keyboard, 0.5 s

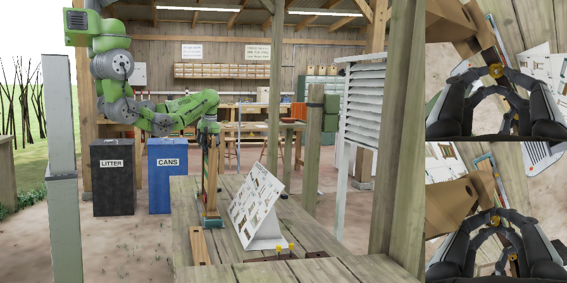R -10 335 1602, -1 100 9, -98 -3 21, 0, tips 18 -7 148, 18 8 147, -18 9 147, -18 -6 146. L -28 338 1711, 0 100 0, 95 0 -31, 18, tips 19 17 145, 18 -18 145, -18 -4 140, -18 5 140. Base. Camera 1364, 0 18 98, 100 -1 0

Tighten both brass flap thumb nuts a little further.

L> a2 w1 e5 x15 thumb 0 8 8 index -1 -8 14 middle 0 -7 9 ring 0 7 9
